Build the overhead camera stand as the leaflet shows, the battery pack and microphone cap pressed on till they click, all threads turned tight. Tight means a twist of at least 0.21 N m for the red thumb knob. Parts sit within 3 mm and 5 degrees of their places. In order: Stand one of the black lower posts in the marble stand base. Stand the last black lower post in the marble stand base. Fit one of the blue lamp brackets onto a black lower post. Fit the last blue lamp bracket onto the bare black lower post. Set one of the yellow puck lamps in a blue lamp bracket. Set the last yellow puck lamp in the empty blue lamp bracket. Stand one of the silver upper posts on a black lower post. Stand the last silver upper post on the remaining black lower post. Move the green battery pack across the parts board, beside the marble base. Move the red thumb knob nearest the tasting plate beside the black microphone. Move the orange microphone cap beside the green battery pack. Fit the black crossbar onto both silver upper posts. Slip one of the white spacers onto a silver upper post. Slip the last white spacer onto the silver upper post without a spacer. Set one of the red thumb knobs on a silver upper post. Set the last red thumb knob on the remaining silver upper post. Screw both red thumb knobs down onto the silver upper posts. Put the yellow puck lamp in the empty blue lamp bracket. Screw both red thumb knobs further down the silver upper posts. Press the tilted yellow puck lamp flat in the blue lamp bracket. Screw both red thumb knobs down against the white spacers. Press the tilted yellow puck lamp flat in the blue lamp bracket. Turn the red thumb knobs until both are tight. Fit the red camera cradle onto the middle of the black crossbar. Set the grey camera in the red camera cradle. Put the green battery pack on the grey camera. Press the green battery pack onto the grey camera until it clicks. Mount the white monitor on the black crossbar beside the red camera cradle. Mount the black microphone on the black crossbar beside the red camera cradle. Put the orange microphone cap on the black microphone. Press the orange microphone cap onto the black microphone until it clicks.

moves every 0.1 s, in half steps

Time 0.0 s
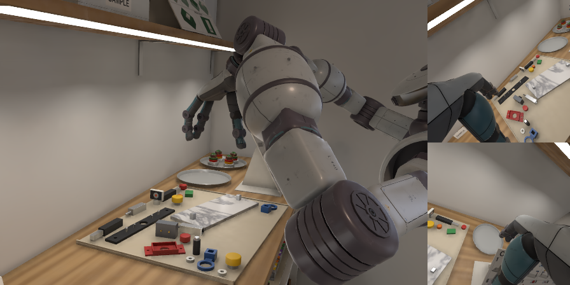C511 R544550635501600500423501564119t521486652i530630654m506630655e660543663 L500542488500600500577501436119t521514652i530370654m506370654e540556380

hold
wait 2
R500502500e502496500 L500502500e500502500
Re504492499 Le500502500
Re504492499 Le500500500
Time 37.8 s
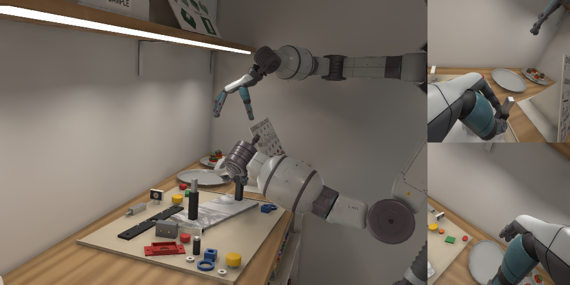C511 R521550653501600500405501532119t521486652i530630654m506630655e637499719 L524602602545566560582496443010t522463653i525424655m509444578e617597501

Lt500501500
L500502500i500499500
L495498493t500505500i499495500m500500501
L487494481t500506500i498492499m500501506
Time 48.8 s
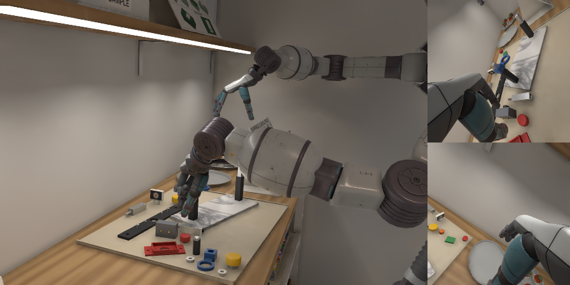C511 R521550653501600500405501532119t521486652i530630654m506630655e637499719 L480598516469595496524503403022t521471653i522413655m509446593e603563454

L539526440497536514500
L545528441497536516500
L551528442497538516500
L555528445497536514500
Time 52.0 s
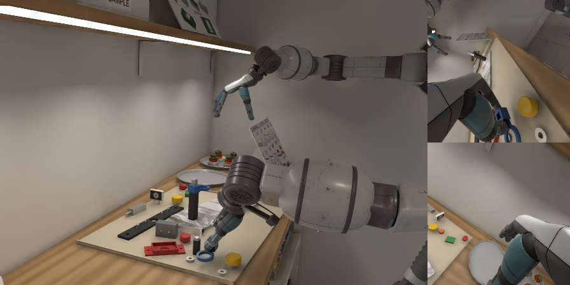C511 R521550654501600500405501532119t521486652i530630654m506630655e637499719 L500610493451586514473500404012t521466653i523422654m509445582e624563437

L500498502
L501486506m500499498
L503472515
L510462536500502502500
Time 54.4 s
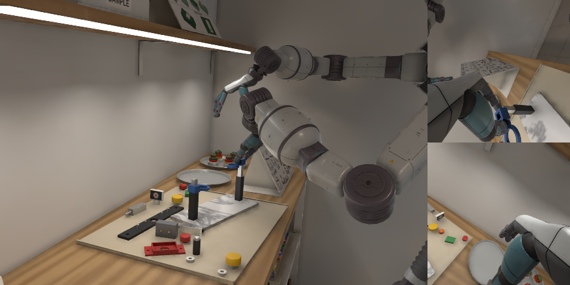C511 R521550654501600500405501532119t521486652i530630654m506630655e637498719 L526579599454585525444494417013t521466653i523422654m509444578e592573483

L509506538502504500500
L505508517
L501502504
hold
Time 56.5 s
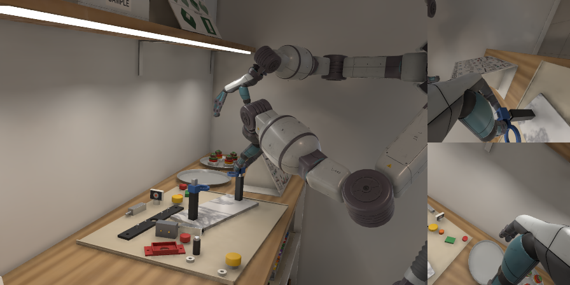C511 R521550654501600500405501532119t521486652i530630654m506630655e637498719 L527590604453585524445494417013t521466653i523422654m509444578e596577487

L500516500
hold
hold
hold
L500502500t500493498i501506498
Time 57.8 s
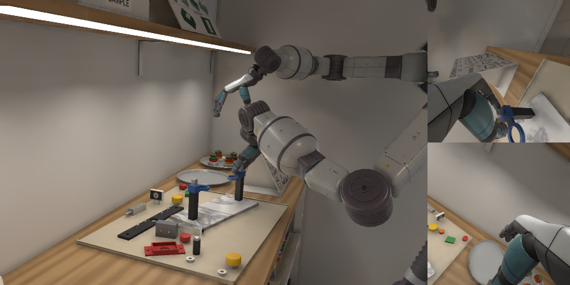C511 R521550653501600500405501532119t521486652i530630654m506630655e637498719 L524591605454586522449494414021t521471653i523416654m509445581e595577488

L453504524498476489500t501500500i500498500m500502509
L441508532498470487500t500502500i499496500m500500509
L437512535497466485500t500506500i499493500m500500503
L435516535497464485500t500508500i499492500m500500503
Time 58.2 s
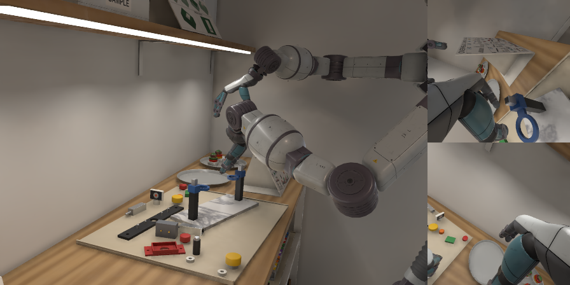C511 R521550653501600500405501532119t521486652i530630654m506630655e637498719 L512593612460591510469497405027t521475653i522409654m509446590e590576499

L434516529499464486500m499500503
L434516518501464486500
L436518507501464486500
L440518497501464486500
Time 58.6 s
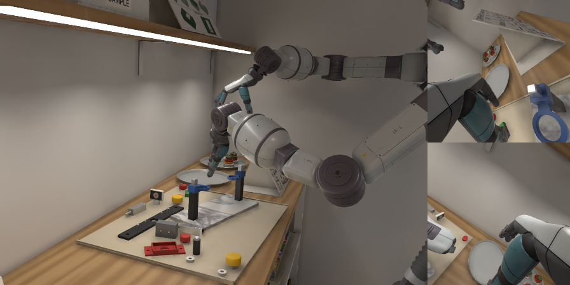C511 R521550654501600500405501532119t521486652i530630654m506630655e637498719 L498597614470595501494499400033t521479653i522406654m508446593e586574511

L439518487503464486500
L441518479504464487500
L443520469504462487500
L444520463504462487500
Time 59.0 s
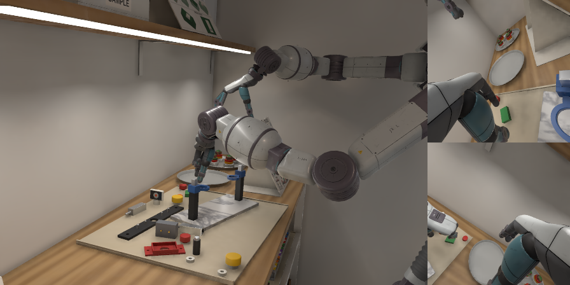C511 R521550654501600500405501532119t521486652i530630654m506630655e637498719 L487601609481598497521501402033t521479653i522406654m508446593e583572515

L444518459504464487500
L445520455504464487500
L446520451506464487500
L450518450506468489500
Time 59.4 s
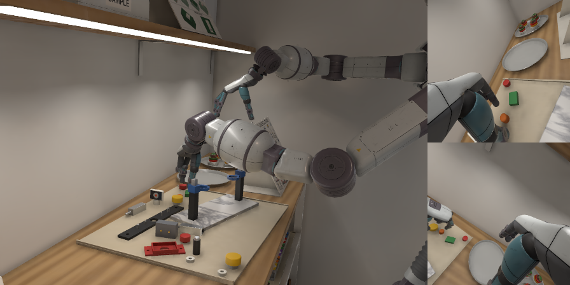C511 R521550654501600500405501532119t521486652i530630654m506630655e637498719 L476605600493600498545502411033t521479653i522406654m508446593e582570517

L458516454504472489500
L468512464503478492500
L478508476503484496500
L490504486
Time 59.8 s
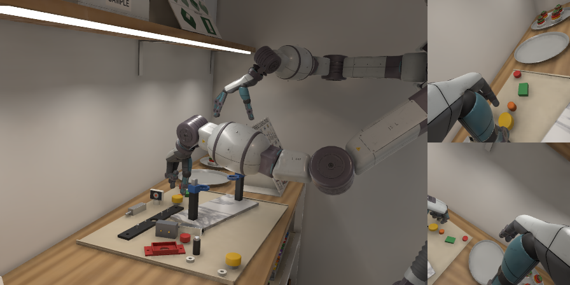C511 R521550653501600500405501532119t521486652i530630654m506630655e637498719 L470607593499600500558501418033t521479653i522406654m508446593e581568516

L499500496500498500500
hold
L500500502
L500502502
L500510502
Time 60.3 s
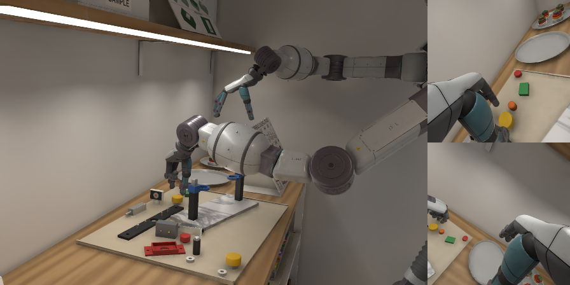C511 R521550653501600500405501532119t521486652i530630654m506630655e637498719 L470607593499600500558501419033t521479653i522406654m508446593e580568516

L500522500
L500532500
L500534500t500496500i500501500
L500530502t500493500i500504500
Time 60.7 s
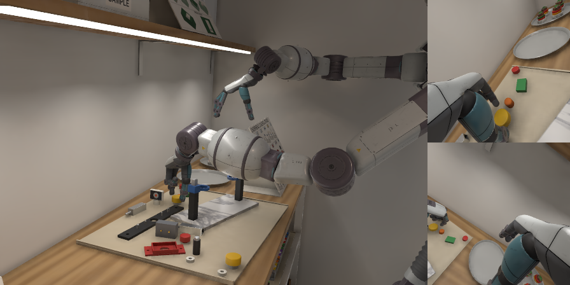C511 R521550653501600500405501532119t521486652i530630654m506630655e637498719 L469614593499600500558501419031t521477653i522406654m508446593e581569517

L500522500
L500514500t500495500i500504500
Lt500496500i500504500
Li500504500
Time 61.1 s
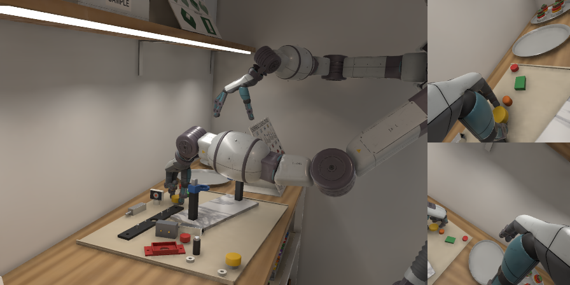C511 R521550653501600500405501532119t521486652i530630654m506630655e637498719 L469616593499600500558501419022t521470653i522411654m508446593e582570518

Lt500496500i500504500
Lt500496500i500504500
L500498498t500501500i500499500
L500486498t500497499i500504499m500500499
L500474500t501492498i501508498m500500496
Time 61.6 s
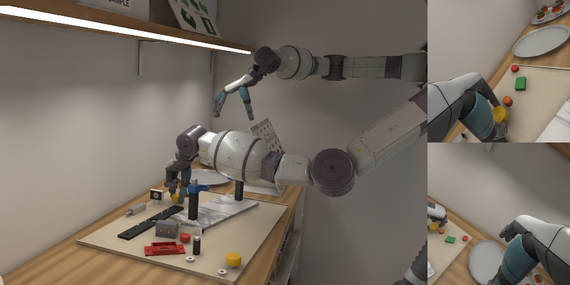C511 R521550653501600500405501532119t521486652i530630654m506630655e637498719 L469614593498600500558501419019t521469653i522413654m508446592e582570517

L500464500t501488497i501511498
L500466500m501500496
L500476500m501500496
Li502511498m500500496
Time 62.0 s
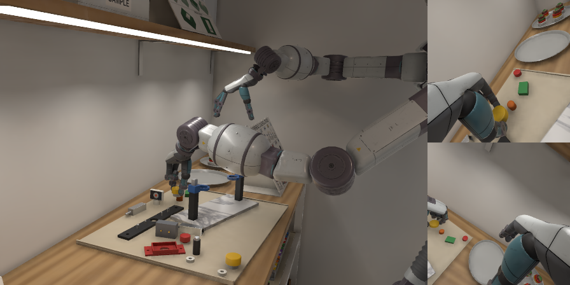C511 R521550653501600500405501532119t521486652i530630654m506630655e637498719 L470608593498600500558501419017t521467653i522413654m509446586e581569516

Lm500500496
Lm500500496
L502498500
L512492500m500500496
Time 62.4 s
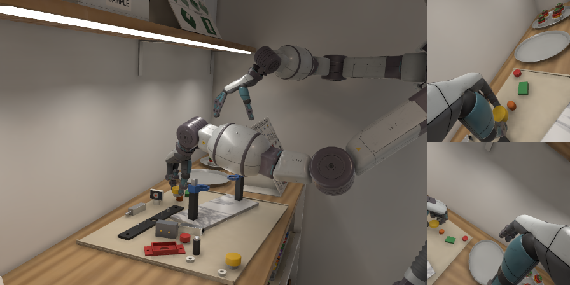C511 R521550654501600500405501532119t521486652i530630654m506630655e637498719 L470608593499600500558501419017t521467653i523413654m509446582e581569516

L528484501
L549470501
L565460502498498500500m500498499
L579450502
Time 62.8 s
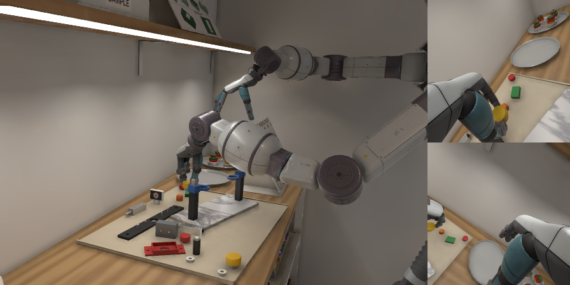C511 R521550653501600500405501532119t521486652i530630654m506630655e637498719 L481602594498600499559501419018t521467653i523414654m509445579e585573511

L589444502500498500500
L593442503500498500500e534530470
L593442503498498498500
L593444503498498498500
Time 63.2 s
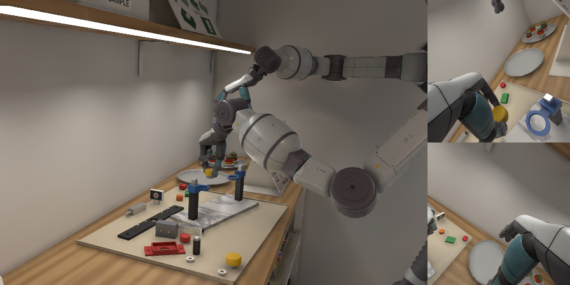C511 R521550653501600500405501532119t521486652i530630654m506630655e637498719 L501589594497600499560501420018t521467653i523414654m509444579e592579504

L589452502
L583470503
L573486503498498498500
L549510501
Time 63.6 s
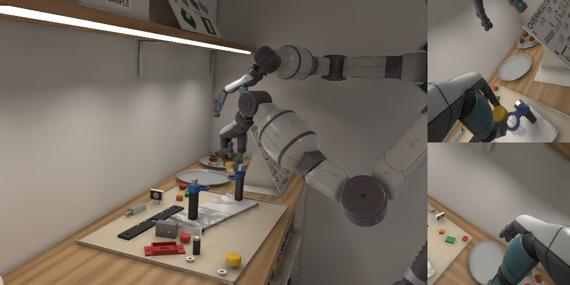C511 R521550653501600500405501532119t521486652i530630654m506630655e637498719 L518584595497600499561501421018t521467653i523414654m509444579e598583499

L522524502
L504522501
hold
hold
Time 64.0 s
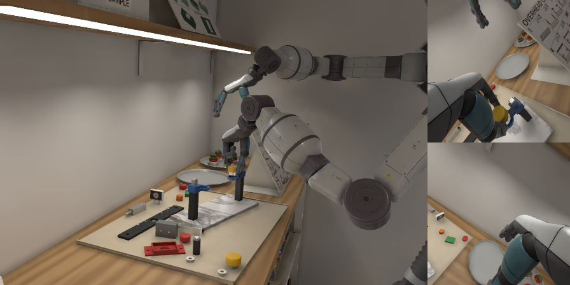C511 R521550653501600500405501532119t521486652i530630654m506630655e637498719 L519588595498600498561500421018t521467653i523414654m509444579e600585498

hold
L502502500
L502506500
L500510500
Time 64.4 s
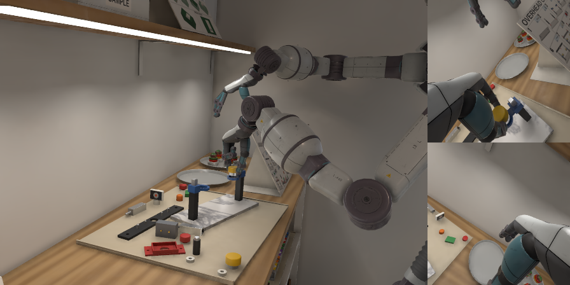C511 R521550653501600500405501532119t521486652i530630654m506630655e637498719 L519588595498600498561500420018t521467653i523414654m509444579e600585498

L500510500
L500510500
L500512498
Lt502490498i501510498
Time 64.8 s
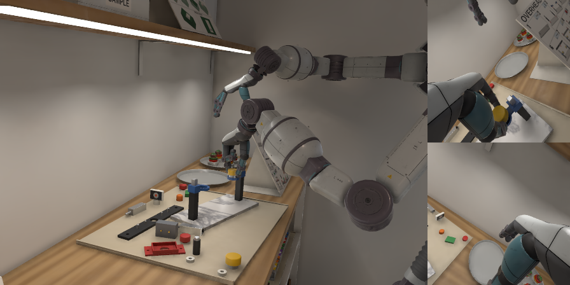C511 R521550653501600500405501532119t521486652i530630654m506630655e637498719 L519591595498600498561500420018t521467653i523414654m509444579e601586498

hold
hold
hold
L500502500
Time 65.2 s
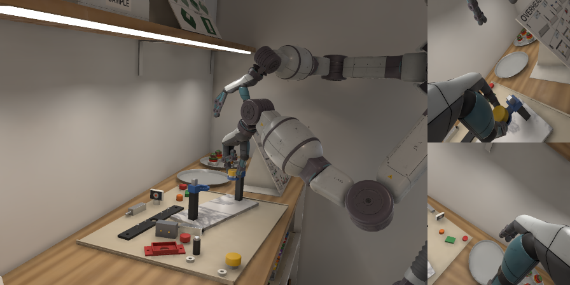C511 R521550653501600500405501532119t521486652i530630654m506630655e637498719 L519591595498600498561500420018t522467653i523414654m509444579e601586498

L500504500
L500506500
L500506500t501493499i501508499
L500506500t500498500i500503500
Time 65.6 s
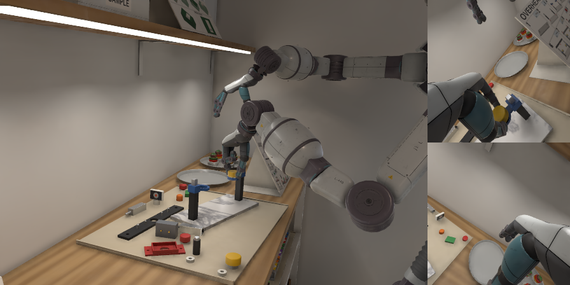C511 R521550653501600500405501532119t521486652i530630654m506630655e637498719 L519592595498600498561500420019t522468653i523413655m509444579e602586498

L500504500t500501500i500499500
hold
Li500499500
Lt500501500i500499500
L500498500t500503500i499497500
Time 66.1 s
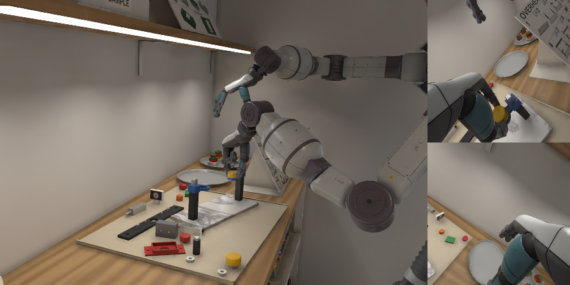C511 R521550653501600500405501532119t521486652i530630654m506630655e637498719 L519592595498600498561500420021t522469653i522412655m509444579e602586498

L500486498t500508500i499494500m500501504
L499472492t500507500i499495500m500500507
L498466467i500498500m500500507
L497472440m500500507
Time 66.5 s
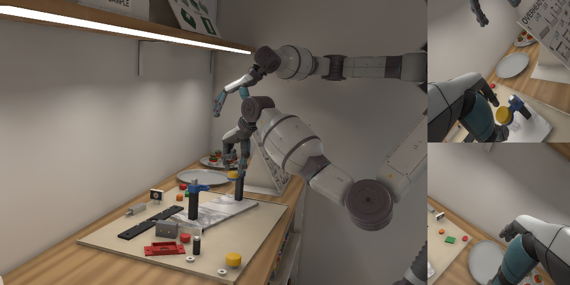C511 R521550654501600500405501532119t521486652i530630654m506630655e637498719 L519588592498600498561500420031t522476653i522406655m509444585e601585496

L493490413t500502500i500499500m500501506
L494506397m500501505e527498428
L493518391500502498500m500501503e536498423
L493522393t500501500e538496424
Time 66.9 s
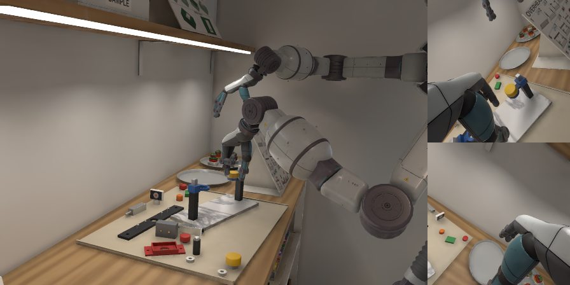C511 R521550653501600500405501532119t521486652i530630654m506630655e637499719 L518588572498600499560500420032t522478653i522405655m509446592e606584481

L493522395500502500500e538492426
L495526393m500500501
L493524393
L493522393
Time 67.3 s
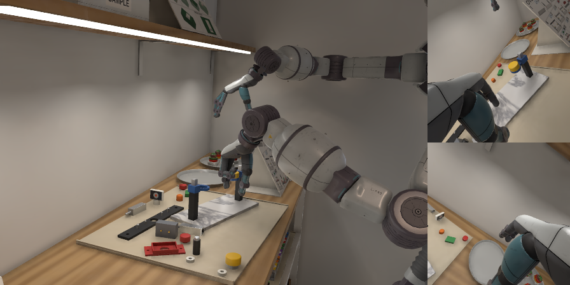C511 R521550654501600500405501532119t521486652i530630654m506630655e637499719 L516592550498600499559501419033t521478653i522405655m509446593e614582466

L493526395500502498500
L493526395e541486444
L493524393e540486450
L495526393500500500500
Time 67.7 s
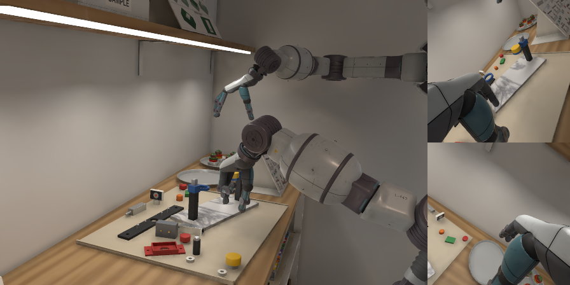C511 R521550653501600500405501532119t521486652i530630654m506630655e637498719 L515597527498600500558501419033t521478653i522405655m509446593e623578453

L495526395
L495524393
L495524395
L495524395500502500500
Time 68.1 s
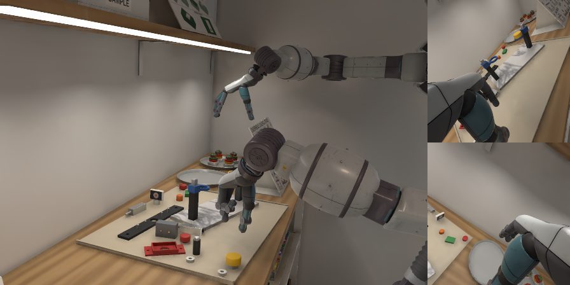C511 R521550653501600500405501532119t521486652i530630654m506630655e637498719 L514602505498600500558501419033t521478653i522405655m509446593e630574444

L495522406e519486475
L495518418e513490482
L497516438498500498500
L497510459
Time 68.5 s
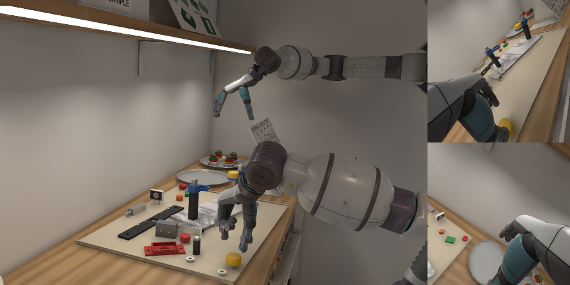C511 R521550653501600500405501532119t521486652i530630654m506630655e637499719 L513607488498600501557501418033t521478653i522405655m509446593e634572439

L498504479
hold
hold
hold
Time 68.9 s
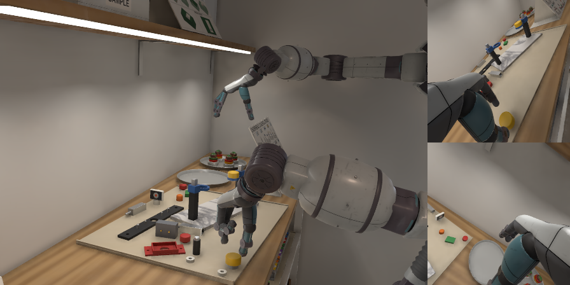C511 R521550654501600500405501532119t521486652i530630654m506630655e637499719 L513607485499600500557501418033t521478653i522405655m509446593e634571438

L502512500
L502522500
L502532502
L500534502t500499500i500502500
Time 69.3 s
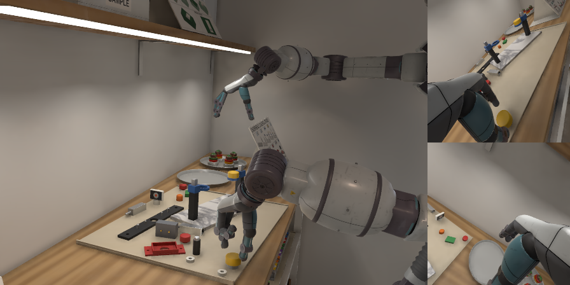C511 R521550653501600500405501532119t521486652i530630654m506630655e637499719 L513611485499600500558501418033t521478653i522405655m509446593e634572439

L502532500t500495500i500505500
L502524500
L500512500t500496500i501505500
Lt500497500i501505500
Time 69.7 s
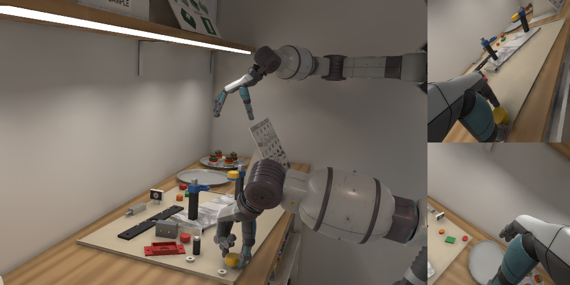C511 R521550653501600500405501532119t521486652i530630654m506630655e637499719 L513616485499600500558501418026t522474653i522410655m509446593e635574440

Lt500497500i501505500
Lt499497500i500505500
Lt500496500i500505500
L500498500t499500500i500501500
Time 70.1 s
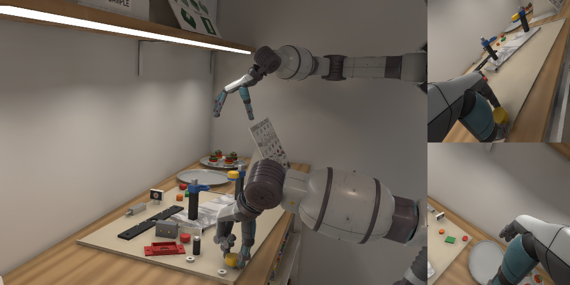C511 R521550653501600500405501532119t521486652i530630654m506630655e637499719 L513616485499600500558501418021t521471653i523415655m509446593e635574440

L500488500t501496499i501504499m500500498
L500474500t501491498i501509498m500501496
L498464500t501489498i501511498
L500464500m500500496
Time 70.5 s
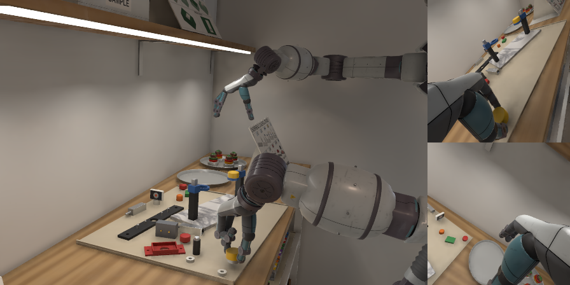C511 R521550653501600500405501532119t521486652i530630654m506630655e637499719 L513611485499600500558501418019t521471653i523417655m509447590e635572439

L500478500t501488498i502511497m500500496
L500492500i502511497m500500496
Lm500500496
hold
